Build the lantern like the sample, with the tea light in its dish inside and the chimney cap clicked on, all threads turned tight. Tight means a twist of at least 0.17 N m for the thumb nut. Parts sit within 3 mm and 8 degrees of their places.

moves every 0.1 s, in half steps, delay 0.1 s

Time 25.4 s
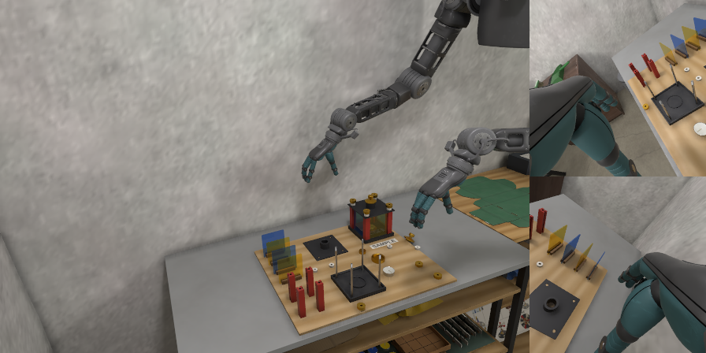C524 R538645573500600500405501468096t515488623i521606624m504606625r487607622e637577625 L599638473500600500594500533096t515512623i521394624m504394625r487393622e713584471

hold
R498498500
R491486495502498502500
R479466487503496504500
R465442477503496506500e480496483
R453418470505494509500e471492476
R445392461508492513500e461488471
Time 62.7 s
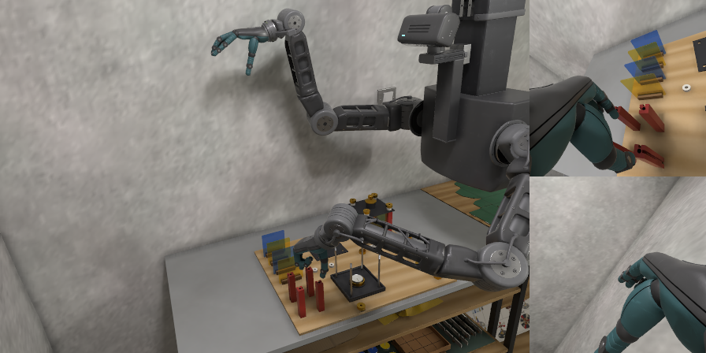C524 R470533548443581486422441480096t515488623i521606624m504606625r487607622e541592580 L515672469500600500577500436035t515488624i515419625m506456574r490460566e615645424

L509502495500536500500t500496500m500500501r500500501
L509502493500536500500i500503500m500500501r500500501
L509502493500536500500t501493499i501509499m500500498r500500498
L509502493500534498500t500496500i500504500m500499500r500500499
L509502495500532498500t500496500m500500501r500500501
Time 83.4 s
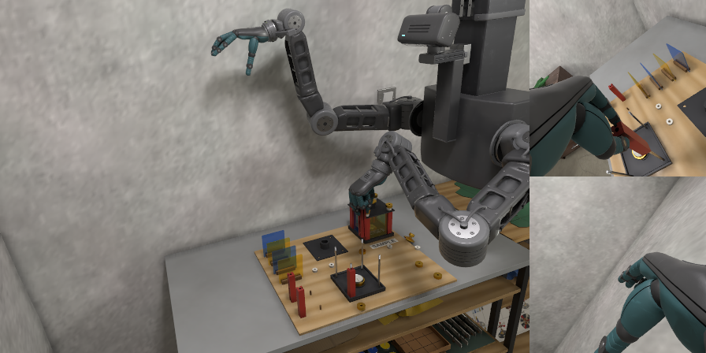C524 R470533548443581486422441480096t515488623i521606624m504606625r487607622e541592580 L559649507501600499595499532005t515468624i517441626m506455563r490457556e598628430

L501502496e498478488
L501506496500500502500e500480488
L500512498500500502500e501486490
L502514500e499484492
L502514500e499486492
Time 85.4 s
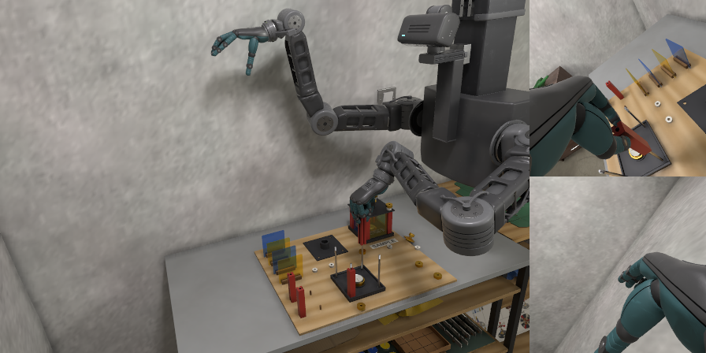C524 R470533548443581486422441480096t515488623i521606624m504606625r487607622e541592580 L559656507499600499595502532005t517468624i517441626m506455563r490457556e597617425

hold
hold
L500504500
L500512500500502500500
L500526500500504500500
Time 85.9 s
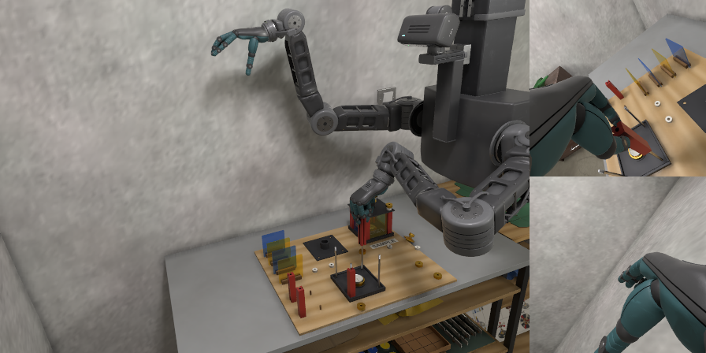C524 R470533548443581486422441480096t515488623i521606624m504606625r487607622e541592580 L559657506499600499595502532005t516468624i517441626m506455563r490457556e597617425

L500538500500506502500
L500550500500506502500
L502558498
L500564498e510522497
L500566500e508518499
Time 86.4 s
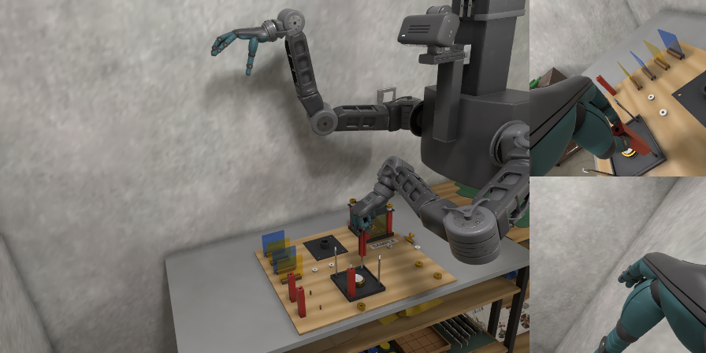C524 R470533548443581486422441480096t515488623i521606624m504606625r487607622e541592580 L560669506498600499596503529005t516468624i517441626m506455563r490457556e599622424

L500558500
L500546500
L500530502
L500514500
L500504500
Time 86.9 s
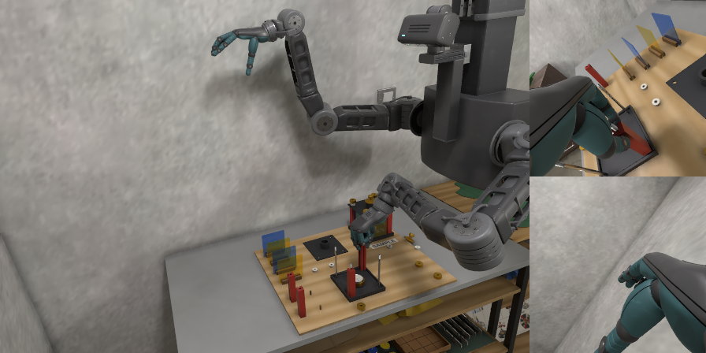C524 R470533548443581486422441480096t515488623i521606624m504606625r487607622e541592580 L560681506498600499596503529005t516468624i517441626m506455563r490457556e601626424

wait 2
L500500500
L500502500
L500504500
L500504500t501487496i502514495
Lt500495499i500505499
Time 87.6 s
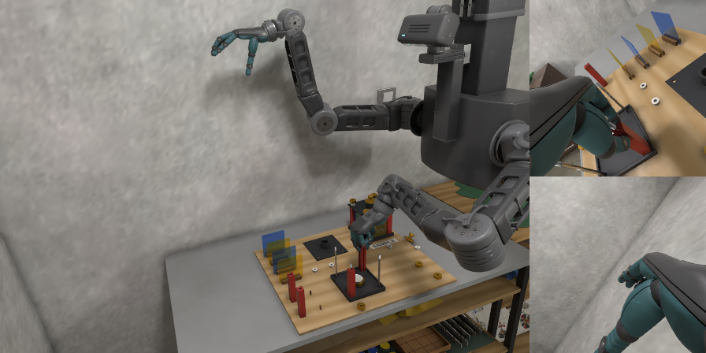C524 R470533548443581486422441480096t515488623i521606624m504606625r487607622e541592580 L560682506498600499596503529005t516468624i517441626m506455563r490457556e601627424

Lt500501500i500499500
Lt500503500i500497500
Lt500505500i500495500
Lt500510500i499489499m500501505r500502504
Lt500506500i499491499m500501504r500501505
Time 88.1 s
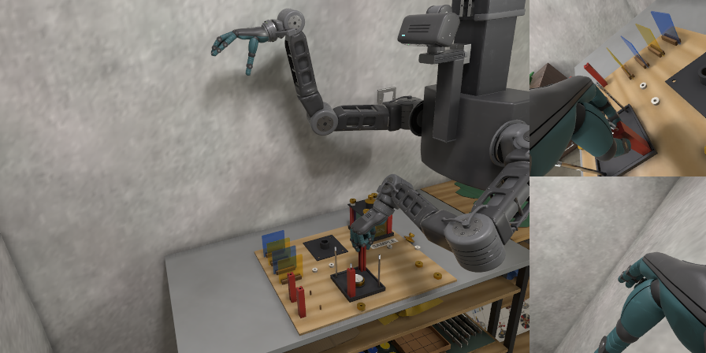C524 R470533548443581486422441480096t515488623i521606624m504606625r487607622e541592580 L560682506498600499596503529011t516472624i517436626m506455563r490457556e601627424

Lt499503500i499495500m500500506r500500506
Lm500500506r500501506
Lm500500506r500501505
Lm500501504
Lm500500502
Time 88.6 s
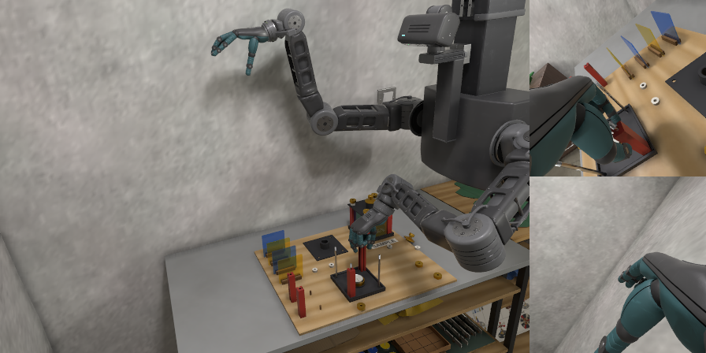C524 R470533548443581486422441480096t515488623i521606624m504606625r487607622e541592580 L560682506498600499596503529019t515477624i515429626m506456572r490460565e601627424

Lm500500502
L500498500
L500488500
L500474500
L498454500
L498438498500502500500e491470495
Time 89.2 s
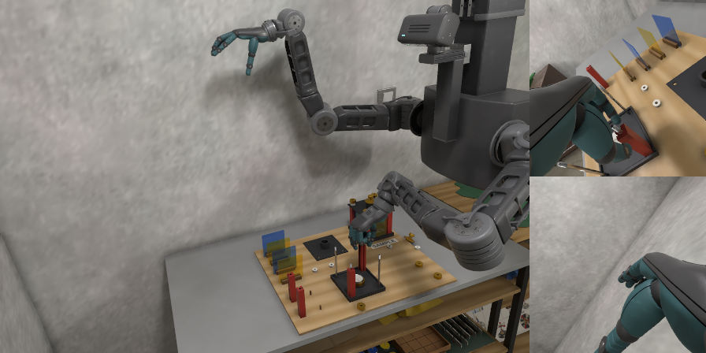C524 R470533548443581486422441480096t515488623i521606624m504606625r487607622e541592580 L560678506498600499596503529019t515477624i515429626m506456574r490459566e601626424

L493430495500506500500
L485436488500512498500
L476454481500520498500
L467474474500526500500
L460494467500532500500
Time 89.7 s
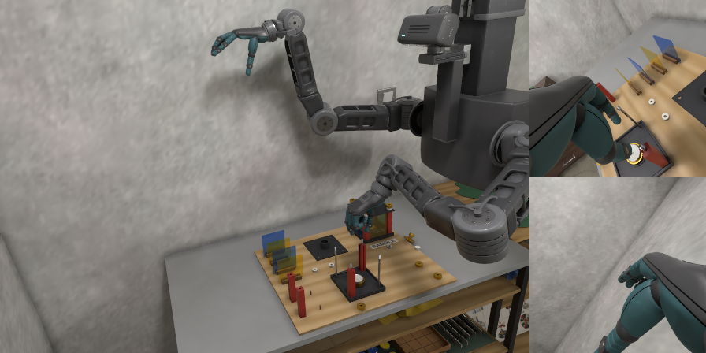C524 R470533548443581486422441480096t515488623i521606624m504606625r487607622e541592580 L556664503498600499598502518019t515477624i515429626m506456574r490459566e601618420

L455504462500536500500
L453510462500538500500e538480458
L453510462500538500500
L455510462500538500500
L455510462500536500500
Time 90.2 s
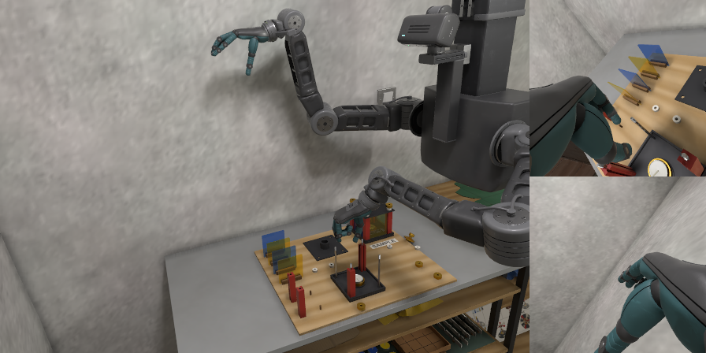C524 R470533548443581486422441480096t515488623i521606624m504606625r487607622e541592580 L544665494498600499599501485019t515477624i515429626m506456574r490459566e610613409

L452510464500536500500
L452510464500538498500
L453510462500538498500
L453510462500538500500
L453508462500538502500
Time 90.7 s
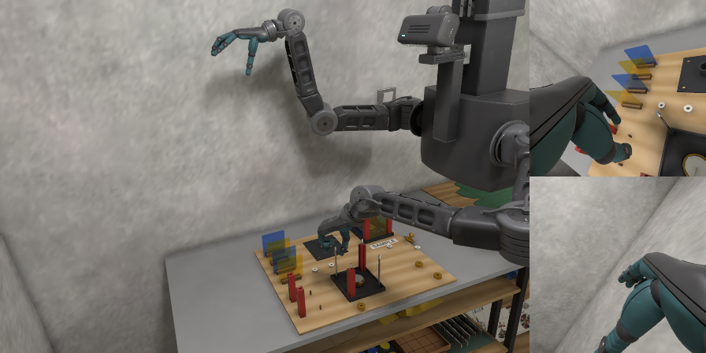C524 R470533548443581486422441480096t515488623i521606624m504606625r487607622e541592580 L532667484500600500588500453019t515477624i515429626m506456574r490459566e615611406

L455508462500538502500
L455508462500538500500
L454512464500538500500
L452510464500538500500
L453510462498538500500e466510532
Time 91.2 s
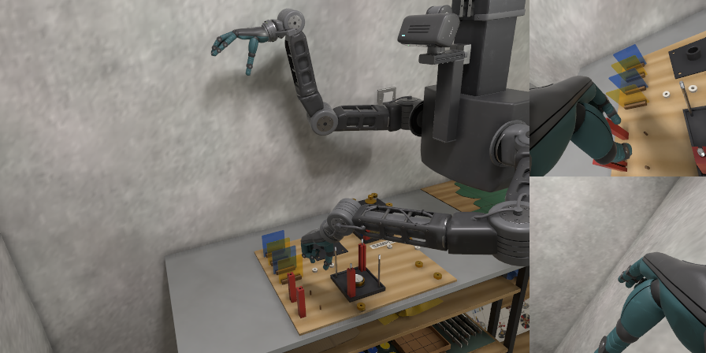C524 R470533548443581487422441480096t515488623i521606624m504606625r487607622e541592580 L520670474499600500567501426019t515477624i515429626m506456574r490459566e612612408

L452510464498538500500
L454508464500538500500
L460510469500534500500
L467508472500528500500
L476506481498520500500
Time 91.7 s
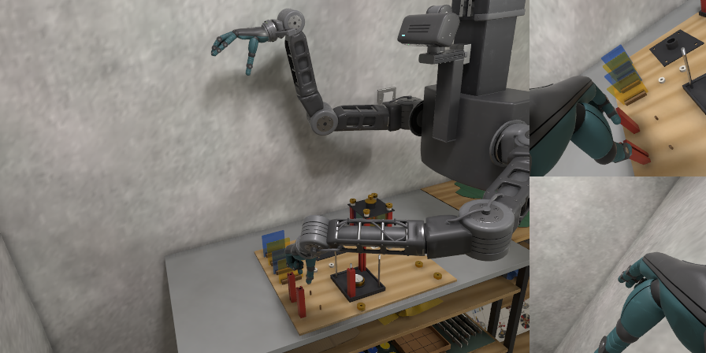C524 R470533548443581487422441480096t515488623i521606624m504606625r487607622e541592580 L509672464500600501540501408019t515477624i515429626m506456574r490459566e602615418

L484502486498514502500
hold
L498500498500502500500
hold
hold
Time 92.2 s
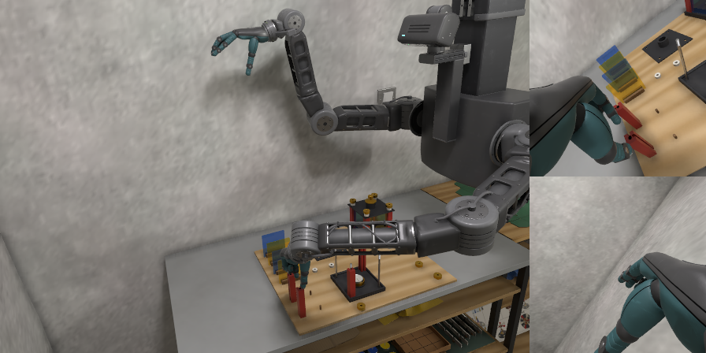C524 R470533548443581486422441480096t515488623i521606624m504606625r487607622e541592580 L506673462500600501532500405019t515477624i515429626m506456574r490459566e597616424

L498510502
L498520502
L498532504500498500500
L498540504
L500542502
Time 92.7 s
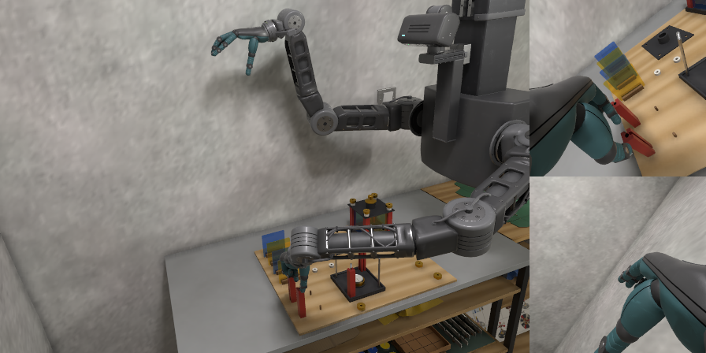C524 R470533548443581486422441480096t515488623i521606624m504606625r487607622e541592580 L505678462500600500533500406019t515477624i515429626m506456574r490459566e597618425

L500534502
L500522500498498502500
L500512500
L500504500500500500500
hold
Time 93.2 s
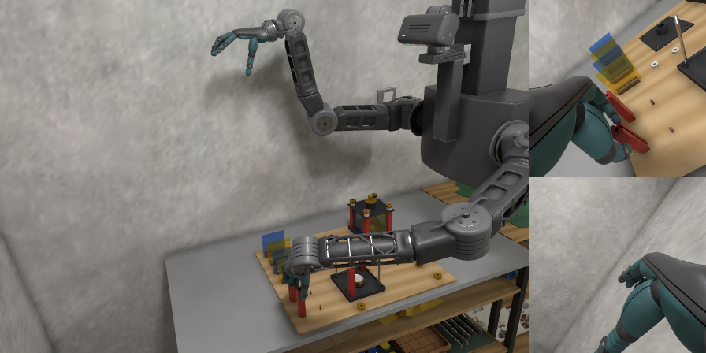C524 R470533548443581486422441480096t515488623i521606624m504606625r487607622e541592580 L505684462500600500534500406019t515477624i515429626m506456574r490459566e597621427

hold
L500500500t500495500i500506500
hold
Lt500495500i500507500
Lt500496500i500507500
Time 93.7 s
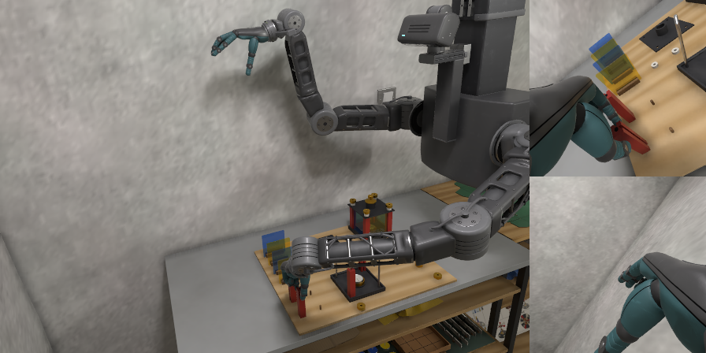C524 R470533548443581486422441480096t515488623i521606624m504606625r487607622e541592580 L505684463500600500533500406013t515473624i516434626m506456574r490459566e597621427

Lt500496500i500507500
Lt500496500i501507500
Lt500501500i501503499
Lt500494498i501509497m500500499
Lt501486495i502515494m500500497r500500497
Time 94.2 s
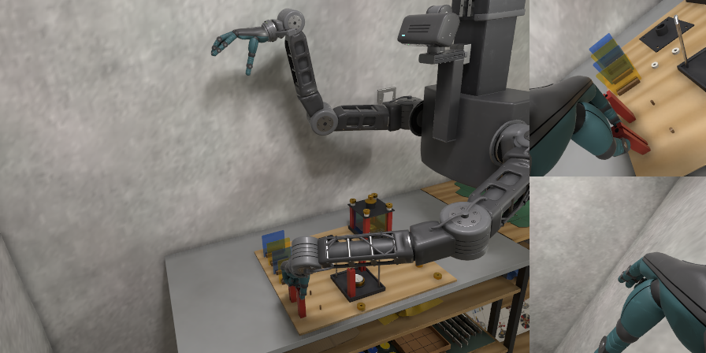C524 R470533548443581486422441480096t515488623i521606624m504606625r487607622e541592580 L505684463500600500533500406008t515471625i516441626m506456574r490459566e597621428

Lt502480493i503518493
Lt502481494m500500497r500500497
Li503518493m500500497r500500497
Lm500500497
Lm500500497r500500497
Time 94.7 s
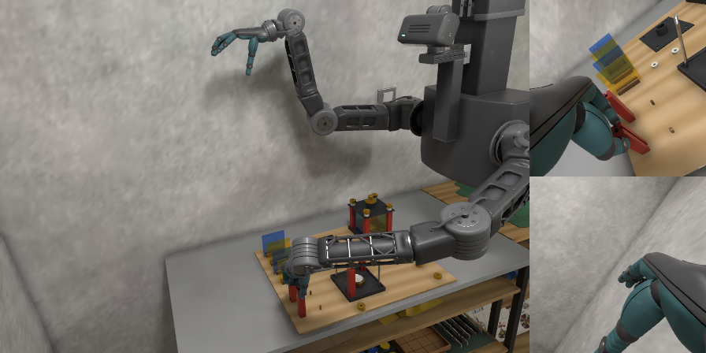C524 R470533548443581486422441480096t515488623i521606624m504606625r487607622e541592580 L505684463500600500533500406005t515469624i516442625m506456570r490459561e597621428

hold
L500498500m500500497r500499497
L500488500
L500474500e501482490
L502456500500504500500m500500497r500499498
L504446502500508500500
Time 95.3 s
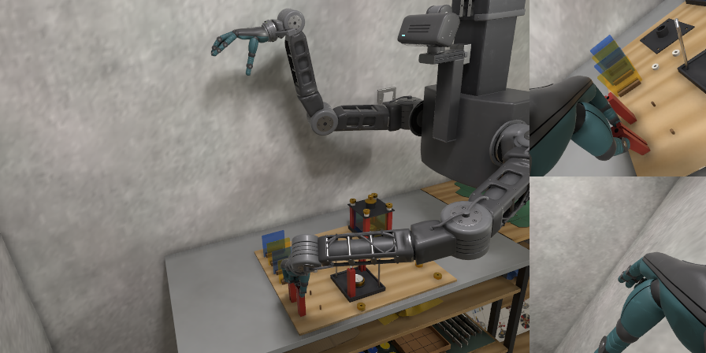C524 R470533548443581487422441480096t515488623i521606624m504606625r487607622e541592580 L505682463500600500533500406005t515469624i516442625m507456566r490458557e597620427

L511442511500514500500
L516446518500520500500m500499498r500499499
L521454525500530500500
L525468527500536500500
L526474532500538500500
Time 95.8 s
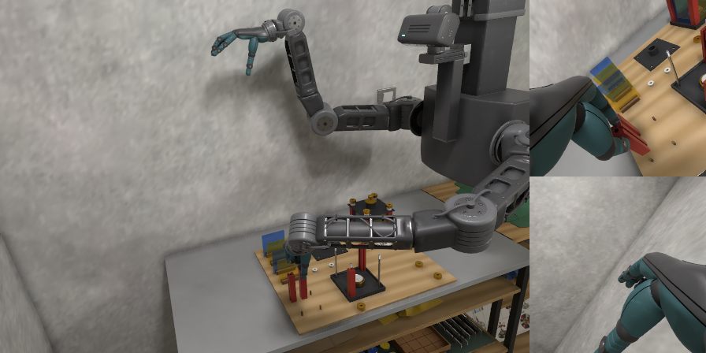C524 R470533548443581486422441480096t515488623i521606624m504606625r487607622e541592580 L508668466499600500518500402006t515469624i516442625m507455563r490457555e596614425

L526476532500538498500e488484517
L526474532500538498500e488482517
L526476532500538500500
L526476532500538500500
L528476530500538500500
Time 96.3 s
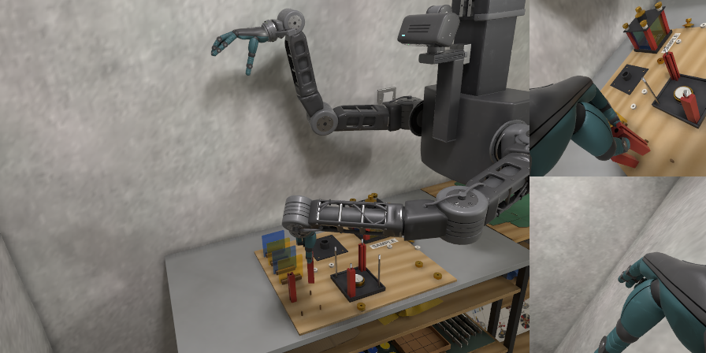C524 R470533548443581487422441480096t515488623i521606624m504606625r487607622e541592580 L515662474499600500483500401006t515469624i516442625m507455562r490457555e593611429

L526476530500538498500
L526476530500538498500
L526476532500538500500
L528476532500538500500
L528476532500538500500e487484521
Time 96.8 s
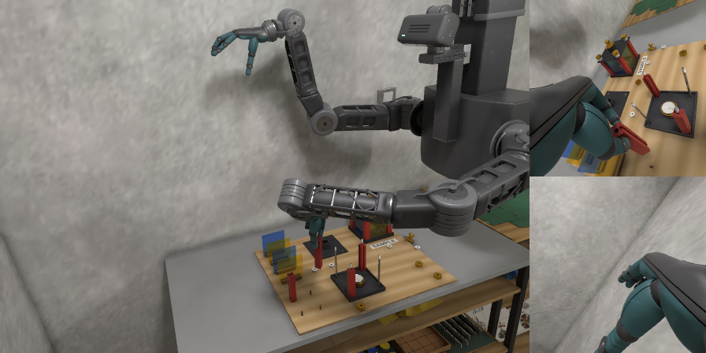C524 R470533548443581487422441480096t515488623i521606624m504606625r487607622e541592580 L522655483499600501451500413006t515469624i516442625m507455562r490457555e590609434

L526476532500538500500e489484521
L526476530500538500500e487486523
L528476530500538498500e489486523
L528474532500538500500e487478523
L526476532500538500500e489472523
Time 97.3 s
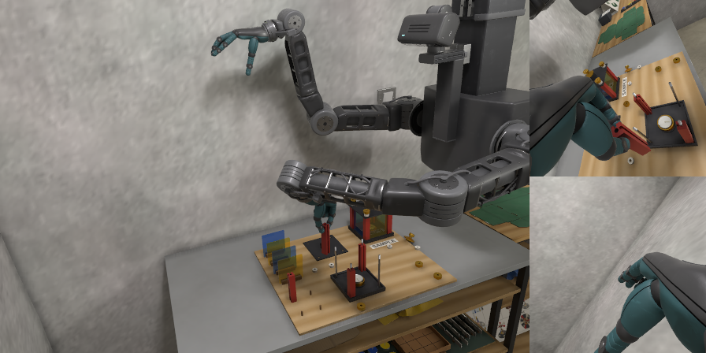C524 R470533548443581487422441480096t515488623i521606624m504606625r487607622e541592580 L529649491500600501424500435006t515469624i516442625m507455562r490457555e587605439

L525482527500536500500e489470521
L523492525500532500500e492474517
L520502521500526500500e492486517
L514510516500520498500e496492514
L507518509500512500500
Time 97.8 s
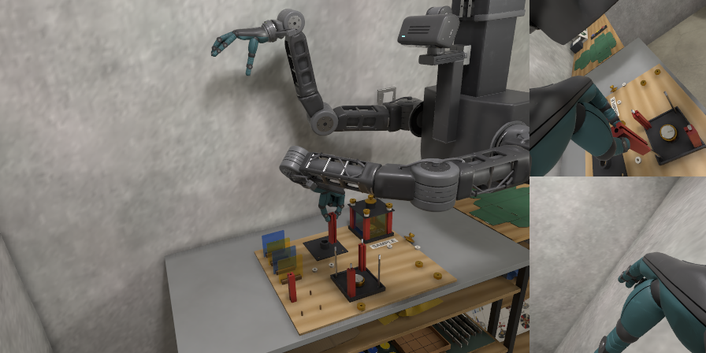C524 R470533548443581487421441480096t515488623i521606624m504606625r487607622e541592580 L536646498499600501408500461006t515469624i516442625m507455562r490457555e585599444

L503520504500504500500
L502510502
L500504500
hold
hold
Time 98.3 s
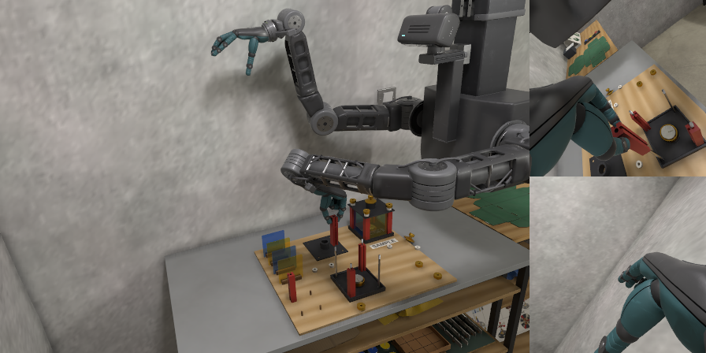C524 R470533548443581487422441480096t515488623i521606624m504606625r487607622e541592580 L537649499500600501406500466006t515469624i516442625m507455562r490457555e584600445

L500500500500502500500
L502500500
L504502502498504500500
L504502502498506500500
L503506504
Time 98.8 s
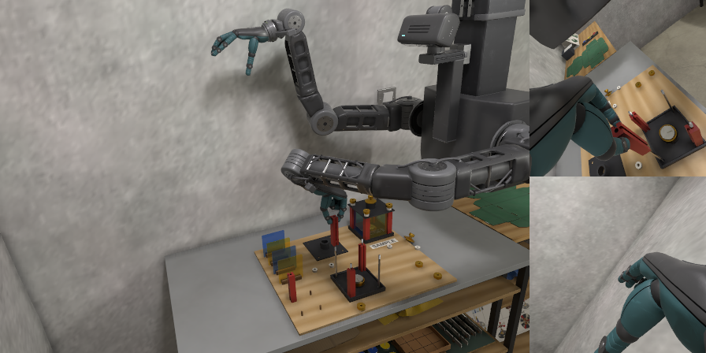C524 R470533548443581486422441480096t515488623i521606624m504606625r487607622e541592580 L537649499500600501405500468006t515469624i516442625m507455562r490457555e584600445

L502510502500504500500
L502514500
L500514500
L500512500
L500508500
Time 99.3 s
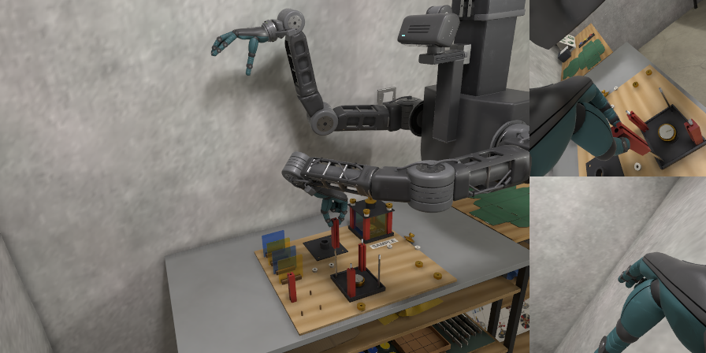C524 R470533548443581486422441480096t515488623i521606624m504606625r487607622e541592580 L538652500500600501404500471006t515469624i516442625m507455562r490457555e584601446

hold
hold
hold
L500506500
L500512500
L500516500
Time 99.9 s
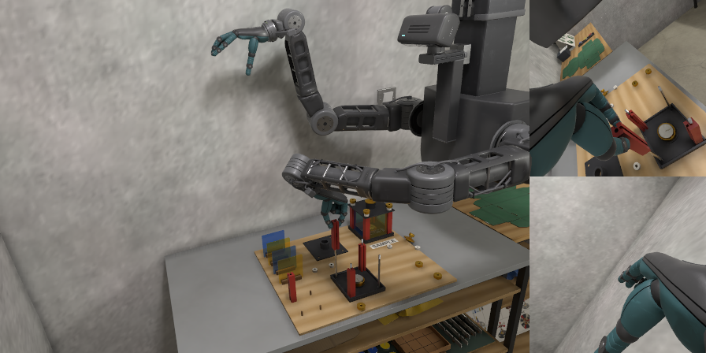C524 R470533548443581486422441480096t515488623i521606624m504606625r487607622e541592580 L538654500500600501404500471006t515469624i516442625m507455562r490457555e584602446

L500514500
hold
hold
hold
L498506500
L500514500t503481494i503517494
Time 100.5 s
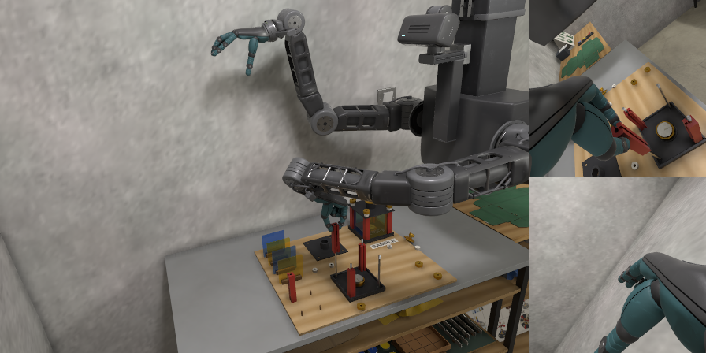C524 R470533548443581486422441480096t515488623i521606624m504606625r487607622e541592580 L538656500500600501404500471006t515469624i516442625m507455562r490457555e584603446

L500526500e500504502
L500536500
L498550500
L500560500
L500566500
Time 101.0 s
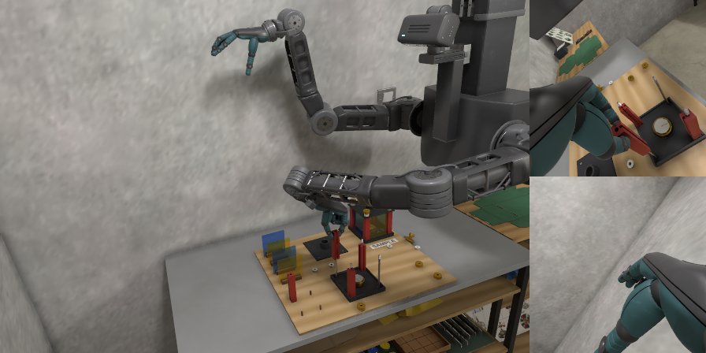C524 R470533548443581486422441480096t515488623i521606624m504606625r487607622e541592580 L537664500500600501404500471005t516468624i516441626m507455562r490457555e584606447

L500566500498500500500
L500558500
L500546500e501516510
L500528500e499508508
L500514500e499504504
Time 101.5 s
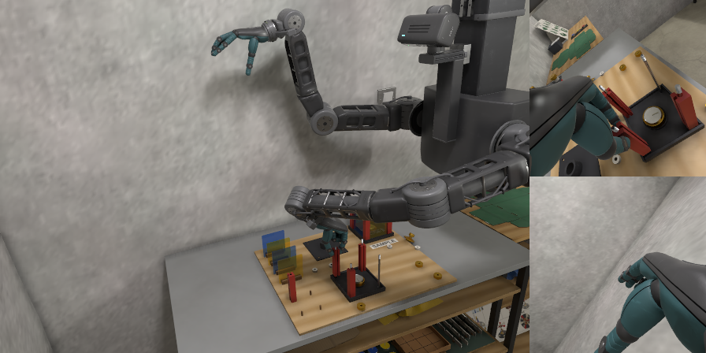C524 R470533548443581487422441480096t515488623i521606624m504606625r487607622e541592580 L537680500501600500404501471005t516468624i516441626m507455562r490457555e584614450

hold
hold
hold
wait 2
L500500500500502500500t501482494i503519492
L500502500
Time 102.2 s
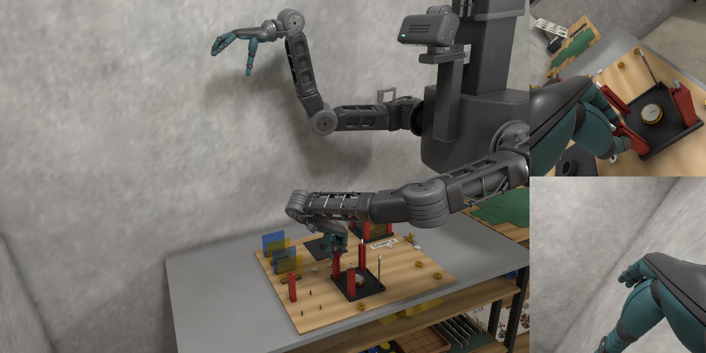C524 R470533548443581486422441480096t515488623i521606624m504606625r487607622e541592580 L537682500501600500404500471005t516468624i516441626m507455562r490457555e584615451

L500502500500504500500
L500502500t500486496i502514495
L500502500t500495499i501505499
Lt500501500i500499500
Lt501503500i500497500
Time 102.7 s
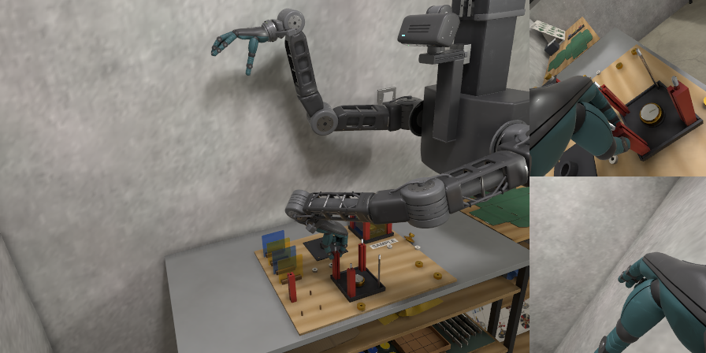C524 R470533548443581486422441480096t515488623i521606624m504606625r487607622e541592580 L537682500501600500404501473007t516469624i516441626m507455562r490457555e584615451

Lt500505500i499495500
Lt500510500i499488499m500501505r500502504
Lt499507500i499490499m500501504r500503506
Lt499502500i500494500m500501508r500503507
Li500499500m500500506r500501506
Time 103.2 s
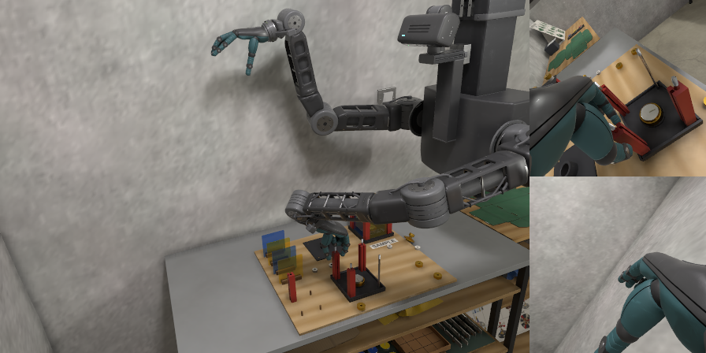C524 R470533548443581486422441480096t515488623i521606624m504606625r487607622e541592580 L537682500501600500404500473021t516479624i515430625m507456566r490459560e584615451

Lm499500506r500500505
Lm500501503
Lm500500502
Lm500500502
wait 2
L500488500
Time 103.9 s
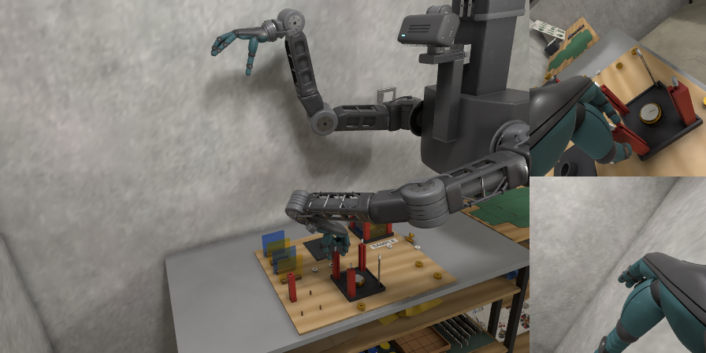C524 R470533548443581486422441480096t515488623i521606624m504606625r487607622e541592580 L537682500501600500404500473019t515477624i515429625m506457574r490460566e584615451

L500474500
L500454500
L498438498
L494432497500494500500e498466488
L491436495500488500500e500466486
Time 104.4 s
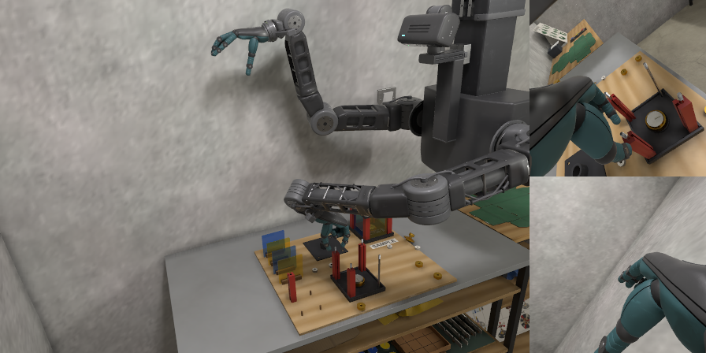C524 R470533548443581486422441480096t515488623i521606624m504606625r487607622e541592580 L537672500500600500404500473019t515477624i515429625m506457574r490460566e584611449

L487454492500482500500e502476486
L481472490500476500500
L475490487500470500500
L470502482500464500500
L470510482500462500500
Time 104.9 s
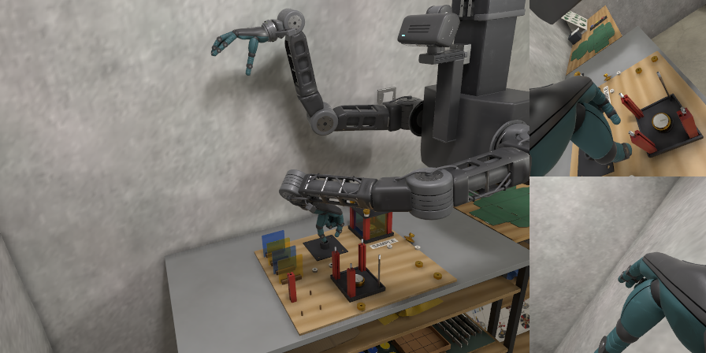C524 R470533548443581487422441480096t515488623i521606624m504606625r487607622e541592580 L532663497500600500412500453019t515477624i515429625m506457574r490460566e584606446

L470510482500462500500
L472510484500464500500
L470510484500464500500
L470510484500464500500e505500491
L470508482500462502500e506498483
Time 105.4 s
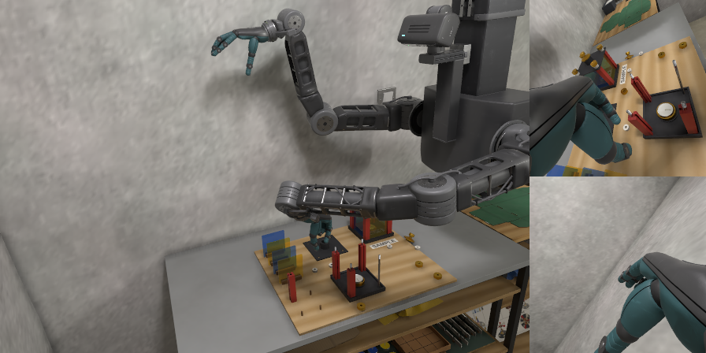C524 R470533548443581486422441480096t515488623i521606624m504606625r487607622e541592580 L525666493501600500433500426019t515477624i515429625m506457574r490460566e585609444

L470508482500462502500e506502483
L472508482500464500500e506506487
L472508484502464500500e504502486
L470510484500464502500e508506485
L470510482500464502500e508506485
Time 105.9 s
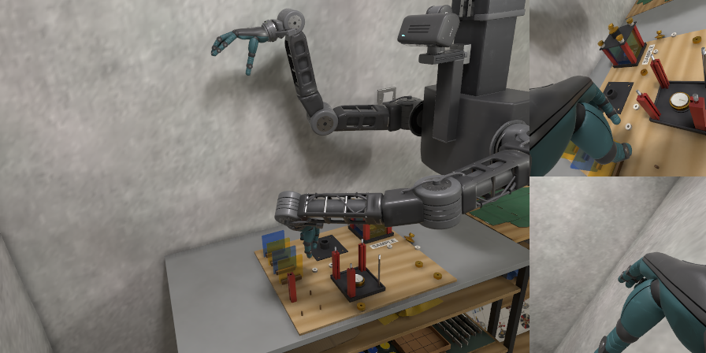C524 R470533548443581487422441480096t515488623i521606624m504606625r487607622e541592580 L517668488501600500461500408019t515477624i515429625m506457574r490460566e587609441

L470508484500462500500
L470508482500462500500
L470508482500464500500
L472510484500464502500
L472510484500464502500
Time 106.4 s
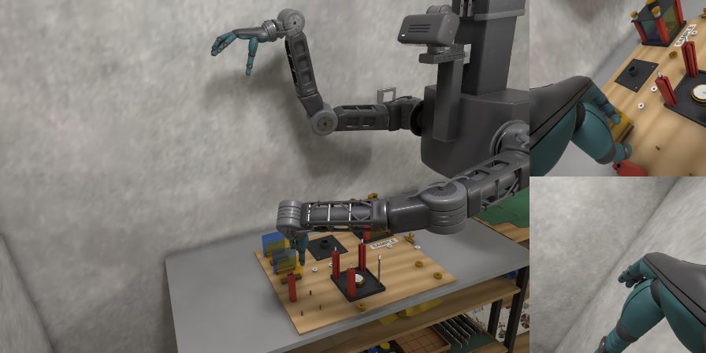C524 R470533548443581486422441480096t515488623i521606624m504606625r487607622e541592580 L509670483501600500494500400019t515477624i515429625m506457574r490460566e588610438

L472508482500464502500
L470508484500464500500
L474508486500468500500e503494492
L479506489500472500500
L485502490500480502500
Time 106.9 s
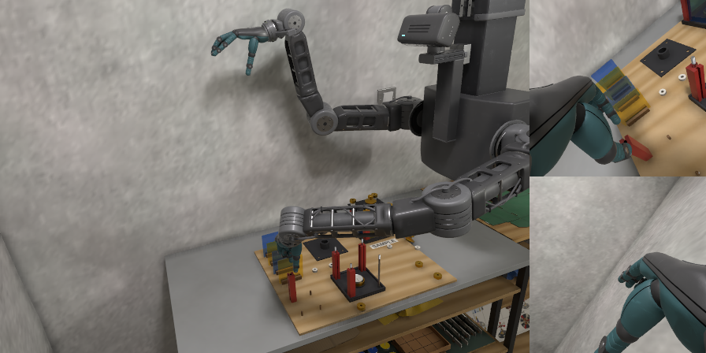C524 R470533548443581487422441481096t515488623i521606624m504606625r487607622e541592580 L502673479501600500525499403019t515477624i515429625m506457574r490460566e590611435

L491502493500488502500
L494502497
hold
L500500502500500500500
hold
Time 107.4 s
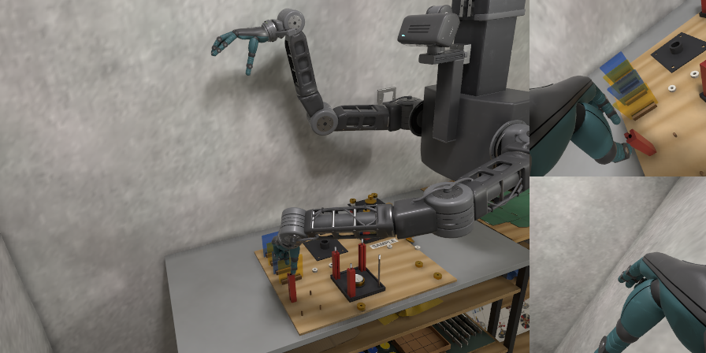C524 R470533548443581487422441480096t515488623i521606624m504606625r487607622e541592580 L500673478500600500533500405019t515477624i515429625m506457574r490460566e590611434

hold
L500510502
L498520504
L497532506502500500500
L498540504
L500542502
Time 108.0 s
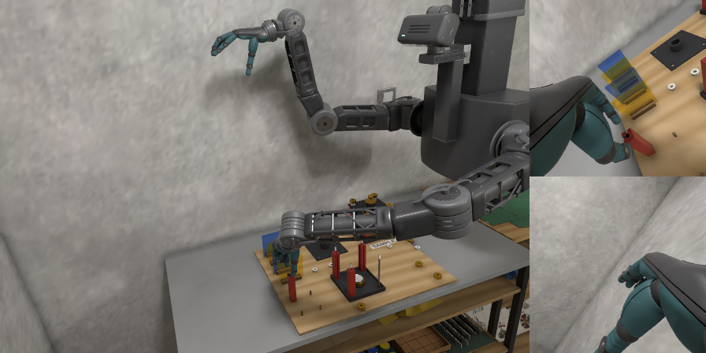C524 R470533548443581487422441480096t515488623i521606624m504606625r487607622e541592580 L500676479500600500533500405019t515477624i515429625m506457574r490460566e590613435

L500534502
L500522502
L500512500
hold
hold
